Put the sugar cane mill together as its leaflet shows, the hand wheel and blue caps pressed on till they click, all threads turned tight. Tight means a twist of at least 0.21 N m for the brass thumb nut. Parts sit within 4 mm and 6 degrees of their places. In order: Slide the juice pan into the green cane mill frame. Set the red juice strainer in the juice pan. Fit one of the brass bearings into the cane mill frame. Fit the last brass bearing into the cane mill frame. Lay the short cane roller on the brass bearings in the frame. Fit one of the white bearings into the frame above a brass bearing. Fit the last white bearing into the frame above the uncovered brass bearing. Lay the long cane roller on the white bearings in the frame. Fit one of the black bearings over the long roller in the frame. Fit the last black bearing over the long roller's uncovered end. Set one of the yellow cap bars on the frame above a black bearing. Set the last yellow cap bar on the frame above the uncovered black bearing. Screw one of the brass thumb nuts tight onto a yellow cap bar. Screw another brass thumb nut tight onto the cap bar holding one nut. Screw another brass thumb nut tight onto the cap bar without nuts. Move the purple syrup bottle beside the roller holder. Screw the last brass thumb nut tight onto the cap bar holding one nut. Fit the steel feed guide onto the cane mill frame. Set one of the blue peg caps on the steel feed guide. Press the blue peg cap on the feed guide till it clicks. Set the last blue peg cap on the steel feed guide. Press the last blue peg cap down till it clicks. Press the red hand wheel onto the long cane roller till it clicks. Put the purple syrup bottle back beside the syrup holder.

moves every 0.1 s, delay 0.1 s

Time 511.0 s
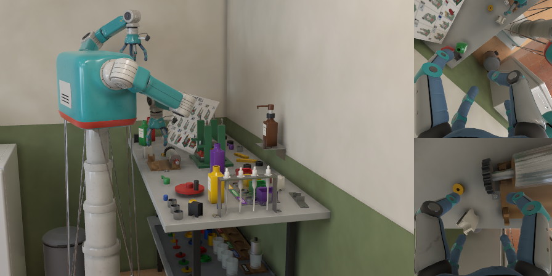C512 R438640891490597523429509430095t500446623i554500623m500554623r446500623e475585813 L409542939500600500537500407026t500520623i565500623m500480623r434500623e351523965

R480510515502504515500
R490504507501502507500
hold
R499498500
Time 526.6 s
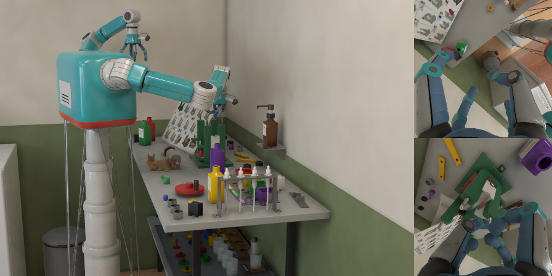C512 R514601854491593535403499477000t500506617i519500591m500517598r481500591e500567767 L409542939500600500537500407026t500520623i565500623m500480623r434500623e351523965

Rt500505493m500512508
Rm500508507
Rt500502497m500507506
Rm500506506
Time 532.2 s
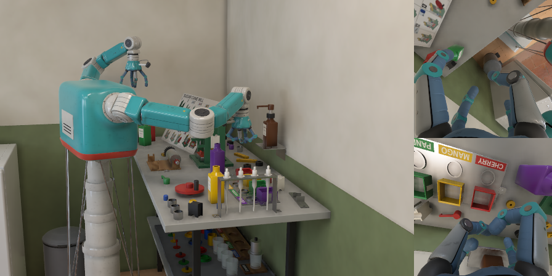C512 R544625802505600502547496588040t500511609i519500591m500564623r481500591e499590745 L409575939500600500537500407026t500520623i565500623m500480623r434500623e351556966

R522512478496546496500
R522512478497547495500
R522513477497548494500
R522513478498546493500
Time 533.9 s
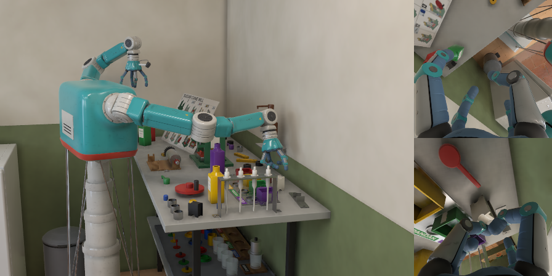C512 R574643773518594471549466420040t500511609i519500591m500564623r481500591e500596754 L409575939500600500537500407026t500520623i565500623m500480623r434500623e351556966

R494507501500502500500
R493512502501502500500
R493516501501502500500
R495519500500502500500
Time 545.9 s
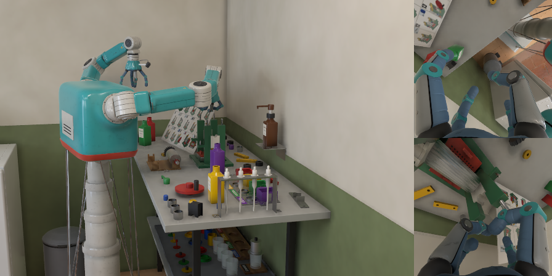C512 R506602891491593537479462590037t500511609i519500591m500561624r481500591e496569802 L409575939500600500537500407026t500520623i565500623m500480623r434500623e352556966

hold
hold
R498496491499500499500 L503504493500498500500t500524500i479500500m500476500r523500500e500494499
R497494480498500499500 L509511485500496500500t500532500i487500500m500468500r514500500e506493499
R495490465497500499500 L517519474500494500500t500536500i498500500m500463500r503500500e517494500
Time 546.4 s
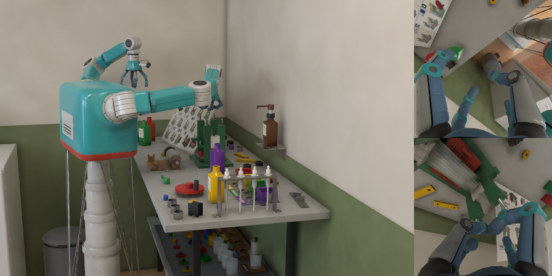C512 R506601888492593536478464591037t500511609i519500591m500561624r481500591e498568798 L410577937500600500539500408045t500530624i556500623m500472624r443500624e353555966

R494487453495500499500 L524526466500492500500t500523499m500475499e531499501
R493484446494500499500 L527530461500491500500
R492484443494500500500 L528532459500490499500
R491483442494500499500 L529533459500490499500
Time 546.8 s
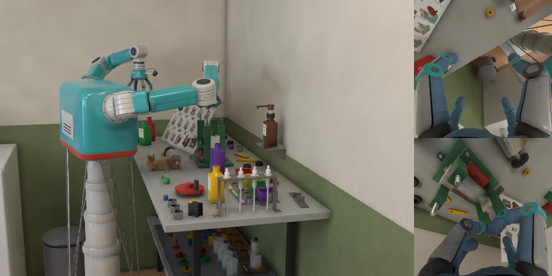C512 R503596868494595529478470593037t500511609i519500591m500561624r481500591e502565780 L421589922499600500549500413104t500559623i559500623m500442623r441500624e370556966

R491484443494499499500 L528532459500490500500
R491484443494499499500 L528532459499490500500
R492483443494500499500e495488456 L529532459499489499500
R492483443493500499500e492487457 L529532459500489499500
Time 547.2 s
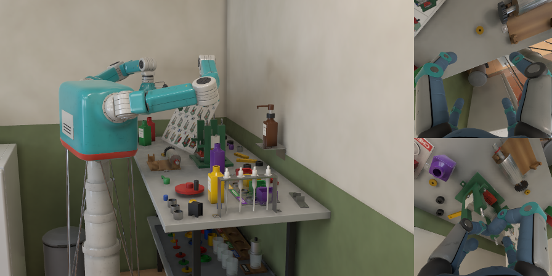C512 R500590843496598521477478595037t500511609i519500591m500561624r481500591e501561760 L434604905499600500562500422106t500560623i559500623m500441623r441500624e393563960

R491483443493500499500e489488457 L528532459500490499500
R491483442494500499500e486490456 L529533459500490500500
R492483443494500499500e483490456 L529533459500490500500
R492484443494500499500 L529532458500490499500
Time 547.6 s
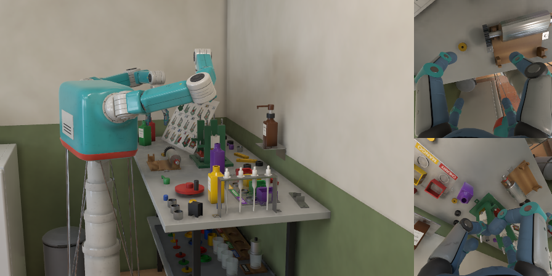C512 R497583818498599513477487597037t500511609i519500591m500561624r481500591e495556741 L447618887499600500574501432106t500560623i559500623m500441623r441500624e413570947

R492484443494500499500 L528532459500490499500
R492485446494500499500 L527531461500490499500
R492486450494500500500 L526529464500491500500
R494489462495500500500 L520521472500493500500
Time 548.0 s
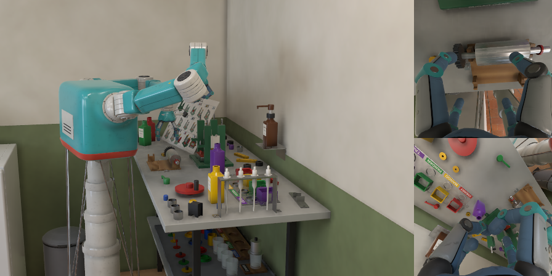C512 R494577794500600504477496597037t500511609i519500591m500561624r481500591e485553724 L460633870500600500583501444106t500560623i559500623m500441623r441500624e426578931

R496491475 L513514482500495499500
R497495488 L505506492
L501501498
hold
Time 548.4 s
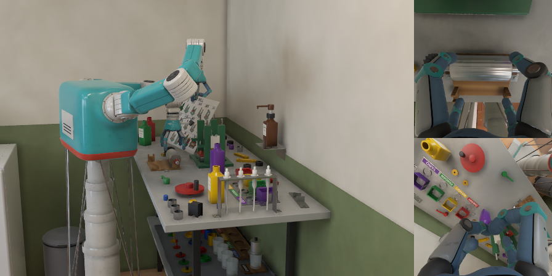C512 R492575784500600501477499597037t500511609i519500591m500561624r481500591e480552719 L465639863500600501586500449106t500560623i559500623m500441623r441500624e429581926

hold
L499502500
L499507501
L499513502
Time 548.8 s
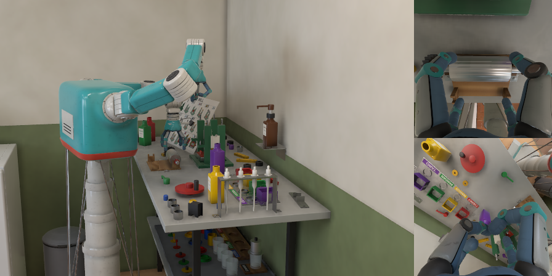C512 R492575784500600501477499597037t500511609i519500591m500561624r481500591e480552719 L465640863500600500586500449106t500560623i559500623m500441623r441500624e429582926

L499517502499501500500
L499520501
L499520501
L499515500
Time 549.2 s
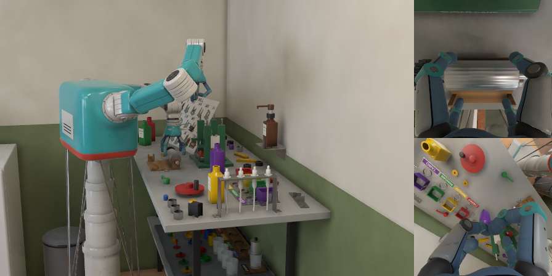C512 R492575785500600501477499597037t500511609i519500591m500561624r481500591e480552719 L465649864500600500586500448106t500560623i559500623m500441623r441500624e428587926

L499510499
L500505500
L500501500
hold
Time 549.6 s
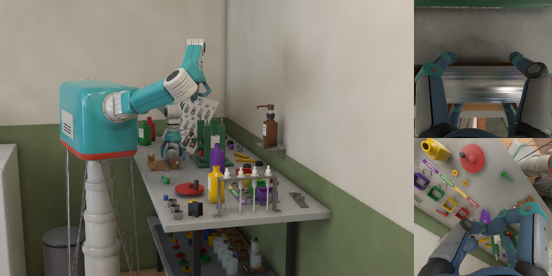C512 R492575785500600501477499597037t500511609i519500591m500561624r481500591e480552719 L465652864500600500586500448106t500560623i559500623m500441623r441500624e428589926

hold
Lt500488500i492500500m500508500r507500499
Lt500485500i488500500m500512500r510500499
Li488500500m500512500r511500500
Lt500494500i488500500m500512500r512500500
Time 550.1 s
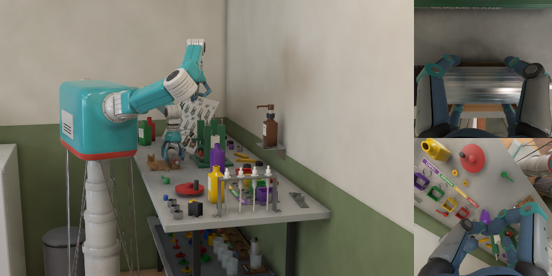C512 R492575785500600501477499597037t500511609i519500591m500561624r481500591e480552719 L465652864500600500586500448084t500547623i550500623m500450623r449500623e428589926

Lt500501500i495500500m500505500r505500500
Lt500510500i495500500m500505500r505500500
Lt500499500i488500499m500512499r512500499
Lt500479497i463500489m500537489r537500490
Lt500459488i446500472m500553472r553500473
